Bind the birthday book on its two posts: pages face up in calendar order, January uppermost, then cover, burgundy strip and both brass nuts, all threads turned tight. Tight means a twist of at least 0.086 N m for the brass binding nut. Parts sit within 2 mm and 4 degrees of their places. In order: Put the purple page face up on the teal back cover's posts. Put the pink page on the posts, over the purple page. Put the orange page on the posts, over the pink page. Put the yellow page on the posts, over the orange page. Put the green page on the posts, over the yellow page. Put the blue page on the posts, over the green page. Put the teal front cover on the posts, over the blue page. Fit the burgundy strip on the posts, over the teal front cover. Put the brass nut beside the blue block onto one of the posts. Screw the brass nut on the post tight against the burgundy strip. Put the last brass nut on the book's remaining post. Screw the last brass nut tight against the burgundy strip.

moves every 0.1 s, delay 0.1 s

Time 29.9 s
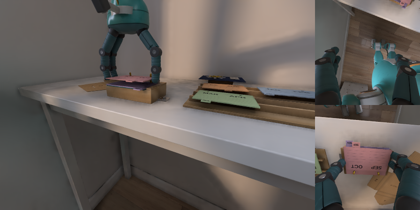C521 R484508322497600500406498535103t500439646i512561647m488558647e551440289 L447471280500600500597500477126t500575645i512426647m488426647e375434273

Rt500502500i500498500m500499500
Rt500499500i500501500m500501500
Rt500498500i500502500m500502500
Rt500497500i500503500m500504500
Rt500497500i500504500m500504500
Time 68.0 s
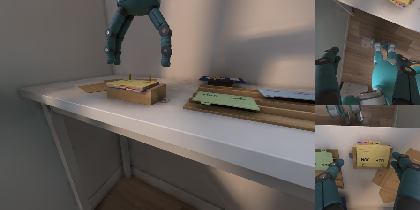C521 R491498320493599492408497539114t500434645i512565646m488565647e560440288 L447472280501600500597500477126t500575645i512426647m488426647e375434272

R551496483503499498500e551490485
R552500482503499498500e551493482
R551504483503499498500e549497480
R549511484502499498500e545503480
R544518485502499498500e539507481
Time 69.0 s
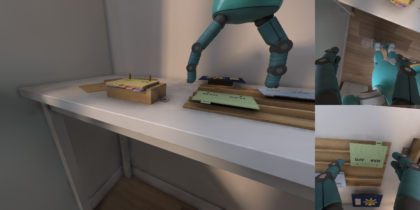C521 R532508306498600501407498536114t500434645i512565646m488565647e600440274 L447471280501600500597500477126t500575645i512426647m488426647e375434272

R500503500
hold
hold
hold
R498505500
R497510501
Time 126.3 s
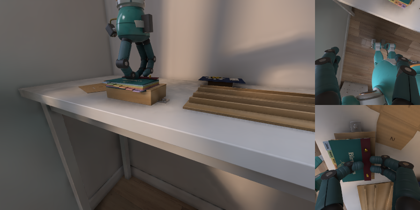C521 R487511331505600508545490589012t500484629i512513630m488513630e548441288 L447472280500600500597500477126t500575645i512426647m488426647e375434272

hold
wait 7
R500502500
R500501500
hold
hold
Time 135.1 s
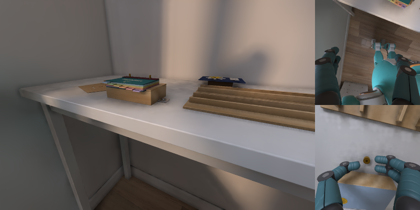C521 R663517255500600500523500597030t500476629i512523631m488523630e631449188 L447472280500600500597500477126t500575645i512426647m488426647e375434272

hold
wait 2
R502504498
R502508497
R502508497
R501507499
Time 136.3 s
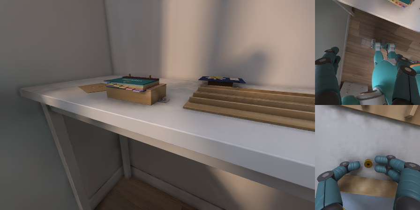C521 R664522254500600500523500597030t500476629i512523631m488523630e631449188 L447472280500600500597500477126t500575645i512426647m488426647e375434272

Rt500504500i500496500m500496500
Rt500512500i500488500m500488500
hold
Rt500500499i500499499m500499499
Rt500505496i500495497m500495497
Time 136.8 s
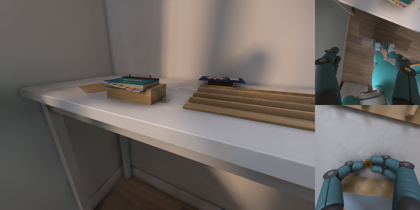C521 R664522254500600500523500597010t500486630i512513631m488513631e631449188 L447472280500600500597500477126t500575645i512426647m488426647e375434272

Rt500510493i500491495m500491495
Rt500510494i500491496m500491496
Ri500492496
Rt500509495m500493496
Rt500510495i500490495m500491496
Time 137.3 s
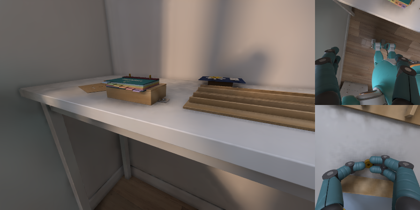C521 R664522254500600500523500597008t500487627i512512629m488512629e631449188 L447472280500600500597500477126t500575645i512426647m488426647e375434272

hold
R500500500
R500496500
R500491500t500509495i500491496m500492496
R500482500t500508496
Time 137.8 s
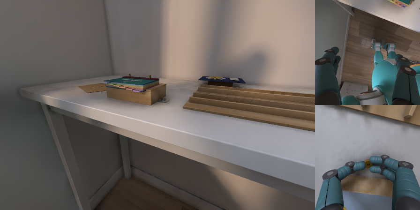C521 R664521254500600500523500597008t500487628i512512630m488512630e631449188 L447472280500600500597500477126t500575645i512426647m488426647e375434272

R499474500i500492496m500493496
R494466503500498500500
R486461506500496500500t500507496m500494497
R472466511499490500500i500493496e500501500
R459476515499483500500e502503505
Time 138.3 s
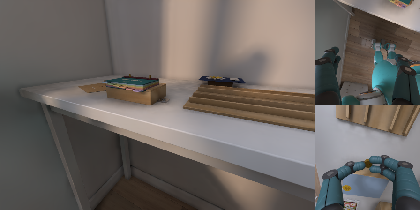C521 R659504256500600501518499598008t500487628i512512630m488511630e631448187 L447472280500600500597500477126t500575645i512426647m488426647e375434272

R452485519500474500500
R450492520500467500500
R449497519499462500500
R449499520500459501500
R450500520500459501500
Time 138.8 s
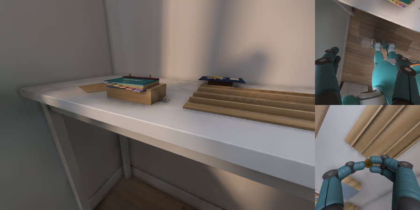C521 R633499267501600500463500593008t500487628i512512630m488511630e632447191 L447472280500600500597500477126t500575645i512426647m488426647e375434272

R450500519500459501500
R449500519500459501500
R450500520500459500500
R450500520500459500500
R450500520500459501500
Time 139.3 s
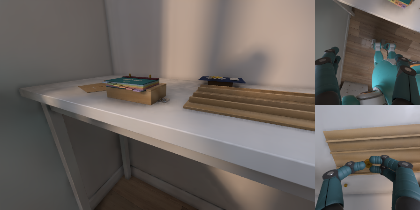C521 R606499278501600500409501540008t500487628i512512630m488511630e633443206 L447472280500600500597500477126t500575645i512426647m488426647e375434272

R450500520500459501500e493486543
R451500519500459500500t500506497e489483544
R450499520500459500500
R450500520500459501500
R450500520500459501500
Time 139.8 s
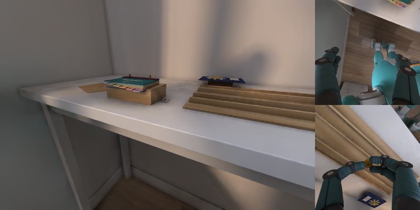C521 R579499289501600500406501465008t500487628i512512630m488511630e629436230 L447472280500600500597500477126t500575645i512426647m488426647e375434272

R451500520500459501500
R450500520500459501500e472493546
R450500520500459500500e469494544
R450500520500459500500e466497543
R450500520500459501500e463501541
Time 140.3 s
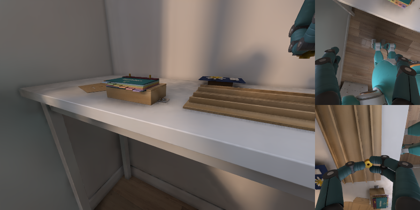C521 R552499300500600500457500410007t500487628i512512630m488511630e615432256 L447472280500600500597500477126t500575645i512426647m488426647e375434272

R450499520500459501500e461503538
R450500520500459500500e460505535
R450500521501459501500e458507532
R450500521501459501500e457507528
R450500520500462500500e454508525
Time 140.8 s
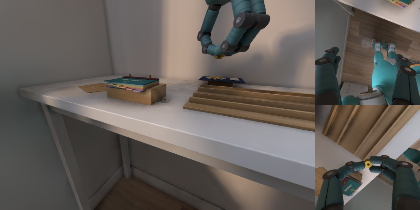C521 R525499311500600499531500405007t500487628i512512630m488511630e593434276 L447472280500600500597500477126t500575645i512426647m488426647e375434272

R449501520500466500500e452509522
R451503520501474501500e452509518
R453504520501481501500e452509514
R460508516501489500500e457509510
R469511512501495500500
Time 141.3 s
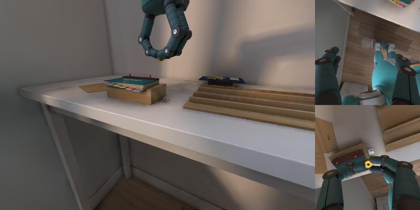C521 R499500321500600499573499432007t500487628i512512630m488511630e567438287 L447472280500600500597500477126t500575645i512426647m488426647e375434272

R482512508
R494512503
R500507500
hold
hold
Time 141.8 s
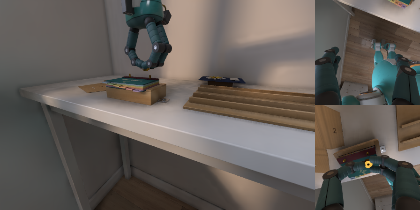C521 R492505324500600500574500433007t500487628i512512630m488511630e558443289 L447472280500600500597500477126t500575645i512426647m488426647e375434272

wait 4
R503502504
R505505507
R505507507
R503507505
R502506503
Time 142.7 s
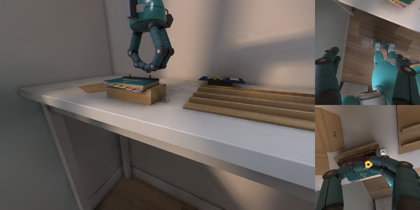C521 R494507326500600500574500433007t500487628i512512630m488511630e559444290 L447472280500600500597500477126t500575645i512426647m488426647e375434272

R500505501
R500505500
R500504500
R500502501
hold
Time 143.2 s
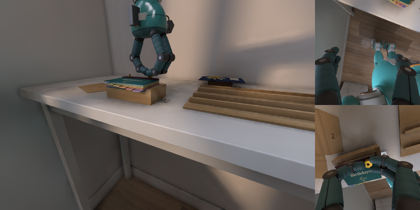C521 R494510327500600500574500433008t500487628i512512630m488511630e559446290 L447472280500600500597500477126t500575645i512426647m488426647e375434272

hold
hold
R500501501500524500500e499496500
R500501501500549500500
R500501501500559500500e498493498
R500502501500559500500
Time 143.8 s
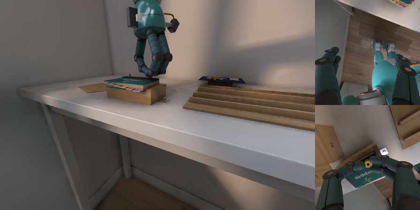C521 R494510327500600500548500412008t500487628i512512630m488511630e559444290 L447472280500600500597500477126t500575645i512426647m488426647e375434272

R500502501500560500500e498490497
R500501500501560500500
R500501500501560499500e498491497
R500502500500559500500e497491497
R500502500500560500500
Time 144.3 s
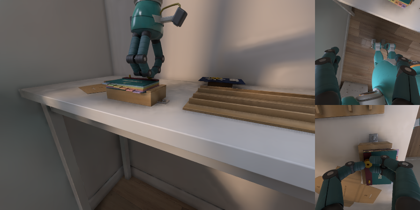C521 R495510327500600500444500417008t500487628i512512630m488511630e558440288 L447472280500600500597500477126t500575645i512426647m488426647e375434272

R501501500500560500500e496488496
R501501500500559499500t500507497i500492496m500493497
R500501500500559499500
R500501499500559500500e494489496
R500502499500559500500
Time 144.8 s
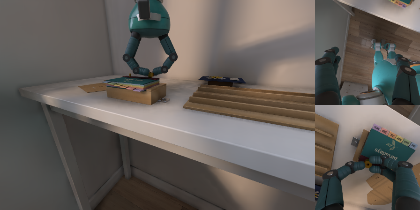C521 R495509327500600500401500512008t500486629i512511630m488511630e556434287 L447472280500600500597500477126t500575645i512426647m488426647e375434272

R500502499500559499500e493489495
R500502499500559499500e491488494
R500502499500559499500
R500502499500559500500e490488494
R500502499500560500500
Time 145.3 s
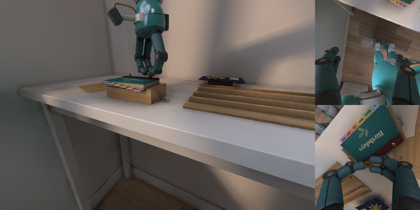C521 R495509326500600500464500593008t500486629i512511630m488511630e552428284 L447472280500600500597500477126t500575645i512426647m488426647e375434272

R500502499500559499500e486488493
R500502500500558499500
R500502500500557500500e495497498
R500501500500557500500t500506497i500494496m500494497e500502501
R500501500500556500500e501503502
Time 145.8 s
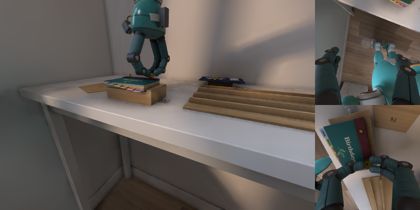C521 R494510326500600500565500576007t500486629i512511630m488511630e547423281 L447472280500600500597500477126t500575645i512426647m488426647e375434272

R500502500500557499500
R500502500500557500500
R500501500500540500500
hold
R500501500500503500500t500507496i500493496m500494496
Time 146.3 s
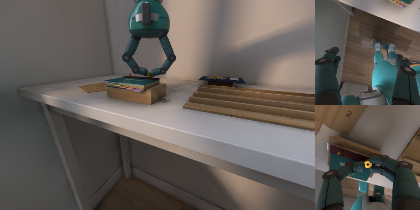C521 R494510327500600500600500490008t500486629i512511630m488511630e545421280 L447472280501600500597500477126t500575645i512426647m488426647e375434272

hold
Rt500506497i500494497m500495497
Rt500503499i500497499m500498499
Rt500499500i500501500m500501500e502502502
Rt500498500i500502500m500502500
Rt500497500i500503500m500503500
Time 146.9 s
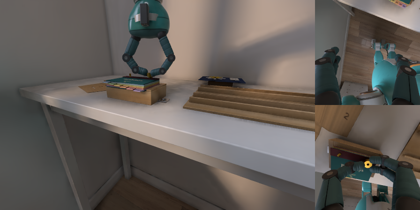C521 R494510326500600500599500487009t500485629i512512630m488511630e545421280 L447472280500600500597500477126t500575645i512426647m488426647e375434272

Rt500496500i500504500m500504500
hold
Rt500499500m500503500
Ri500502501m500502501
R500499500500495500500t500500501e505504503
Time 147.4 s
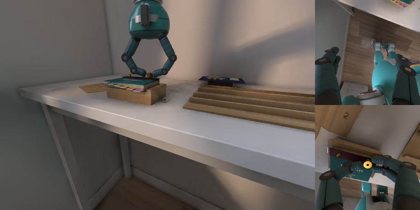C521 R494510326500600500599500488017t500482629i512516630m488516630e545422280 L447472280500600500597500477126t500575645i512426647m488426647e375434272

R500499500500487500500m500501501e508507505
R500500500500471500500
R500499500499456500500
R500499500499447500500e509510506
R500500500500445501500
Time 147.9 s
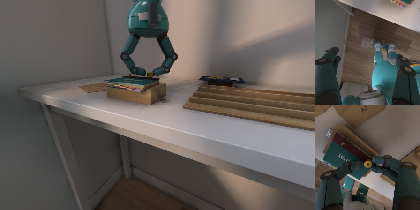C521 R494509326500600499593500537018t500481630i512517631m488517631e549426282 L447472280501600500597500477126t500575645i512426647m488426647e375434272

R499500499500445501500e510510505
R500500499500444500500
R500500500500444500500e506509504
R500500500500444500500
R500500500500445500500
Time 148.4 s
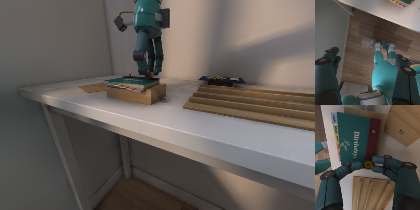C521 R494509326500600500517500599018t500481630i512517631m488517631e554431285 L447472280500600500597500477126t500575645i512426647m488426647e375434272

R500500500499445500500e506511504
R500500500499444500500
R500500500500444500500e505509503
R500501500500445501500
R500500500499444500500e504508502
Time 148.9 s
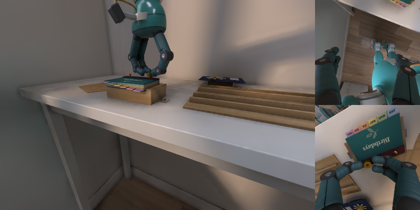C521 R494509326500600500425500566018t500481630i512517631m488517631e557437287 L447472280500600500597500477126t500575645i512426647m488426647e375434272

R500500500499445500500
R500500500500445500500e503507502
R500501501500444501500
R500499501500445500500e501507502
R500500500500445500500
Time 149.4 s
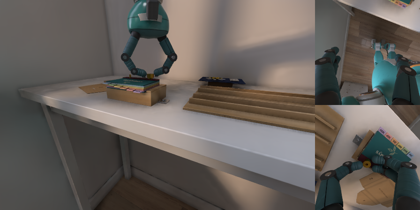C521 R495510326499600500404499470018t500481630i512517631m488517631e559442289 L447472280500600500597500477126t500575645i512426647m488426647e375434272

R499499500500444500500e502506501
R500500501500444500500
R500501501500445500500e500507502
R500501500499445500500
R499499500500444500500t500503500i500497500m500498500e500504501
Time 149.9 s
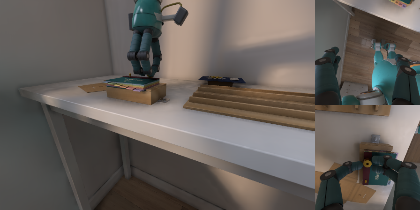C521 R495509327500600500475500403018t500481630i512517631m488517631e560445290 L447472280500600500597500477126t500575645i512426647m488426647e375434272

R499500500500444500500t500506500i500495500m500495500
R500500500500446500500i500495500
R500501500500463500500t500504500i500495500m500495500
R500500500500485500500t500498500i500500499m500495500
Rm500498500
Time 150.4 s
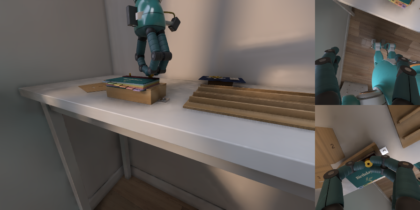C521 R494509327500600500555500417009t500486630i512513631m488512631e560449291 L447471280500600500597500477126t500575645i512426647m488426647e375434272

R499500500500501500500t500501498i500498499m500499499
R500500500500519500500t500504498i500497499m500499498e500496499
R500500500500543500500t500503499m500499499
R500500500500556500500e500492498
R500501500500559500500t500502499i500497499m500498499
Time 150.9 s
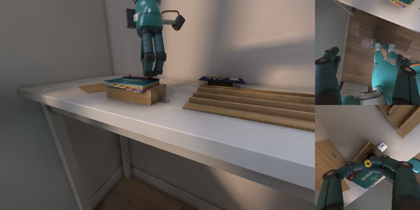C521 R495510327500600500519500402008t500486629i512512630m488511630e560448290 L447472280500600500597500477126t500575645i512426647m488426647e375434272

R500501500500560500500t500503499e500491498
R500501499500559500500i500496499m500498499
R500501499500559499500t500504498i500496498
R500501499500560499500m500497498e499492497
R500501499500560500500i500496498
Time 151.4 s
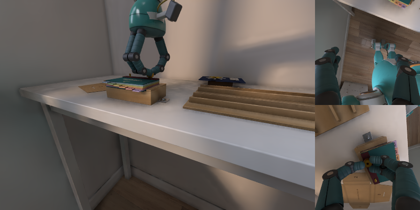C521 R495509326500600499422500438008t500486629i512512630m488510630e559444290 L447472280500600500597500477126t500575645i512426647m488426647e375434272

R500501499500560500500e499490497
R499501499500560500500t500505498m500498499
R499501500501560499500e495490497
R499501500500559499500
R499501500500559500500e495490497
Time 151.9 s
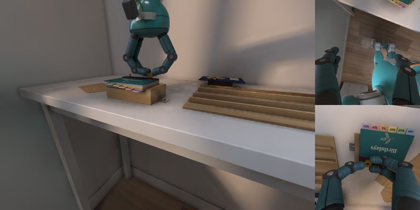C521 R495509326500600500409500542008t500486629i512512630m488510630e558439288 L447472280500600500597500477126t500575645i512426647m488426647e375434272

R499501500501560500500
R498501500501560500500e494490497
R498501500500559500500
R498501500500560500500e492488495
R498501500500560499500
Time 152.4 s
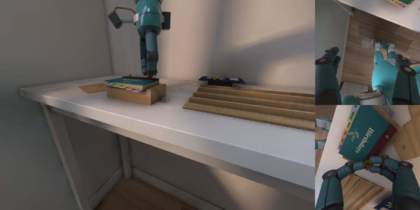C521 R495509326499600500496500600008t500486629i512512630m488510630e556434287 L447472280500600500597500477126t500575645i512426647m488426647e375434272

R498501501500559499500e490489495
R499501501501559500500
R499502501501559500500e490488494
R499502501500560500500
R500501501500560499500e487488493
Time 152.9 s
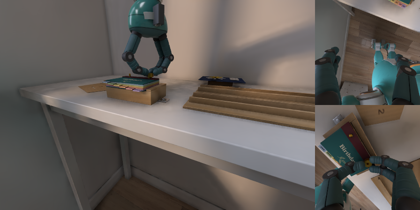C521 R494509326499600500587501550008t500486629i512512630m488511630e551427284 L447472280500600500597500477126t500575645i512426647m488426647e375434272

R500502501500560499500
R501502501500558499500
R501501501500541500500
R501501501500517500500
hold
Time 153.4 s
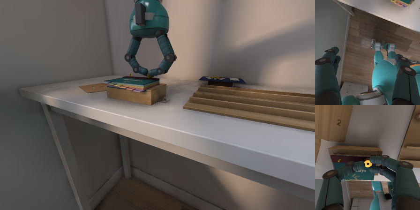C521 R494509326499600500593500462008t500486629i512512630m488511630e546423281 L447472280500600500597500477126t500575645i512426647m488426647e375434272

hold
Rt500503499i500497499m500499500
Rt500501500i500499500
Rt500499500i500501500m500501500
Rt500497500i500503500m500503500
Rt500496500i500504500m500505500
Rt500496500i500504500
hold
Rt500499500m500503500
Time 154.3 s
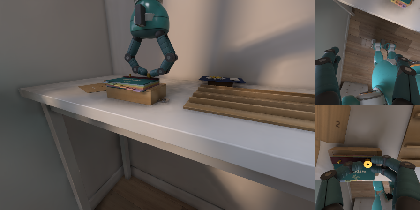C521 R494510326500600500592500462015t500482629i512516630m488515630e546423280 L447472280500600500597500477126t500575645i512426647m488426647e375434272

hold
hold
R500500500500498500500e497498498
R500500500500492500500
R500500500500479500500
R500500500500461500500
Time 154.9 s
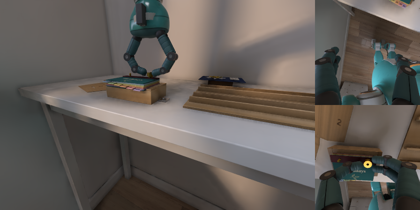C521 R494509326500600500596500471019t500481629i512517630m488517630e546422280 L447471280500600500597500477126t500575645i512426647m488426647e375434272

R500501499500448500500e510510507
R499500499500443500500
R499500500500442501500e510510506
R500500500499441501500
R501500499499441500500
